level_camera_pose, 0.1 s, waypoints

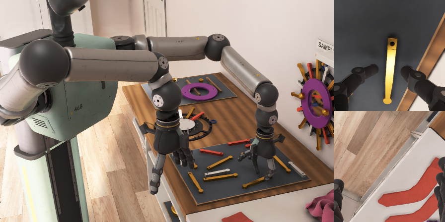R -20 670 994, 0 100 0, 56 0 83, 126, tips 0 -75 145, 23 74 147, 0 74 147, -23 74 147. L 303 898 1316, -1 100 1, 48 2 -88, 30, tips 0 25 145, 23 -98 133, 0 -23 146, -23 -102 129. Base. Camera 939, -2 43 90, 100 4 0
R495668498500600500556500583126t500500500i500500500m500500500r500500500 L576724579499600501548502412030t500500500i500500500m500500500r500500500 B500500500

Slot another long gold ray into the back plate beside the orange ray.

L576725579500600501549501413028t500497500i500495495m500501501 B500500499
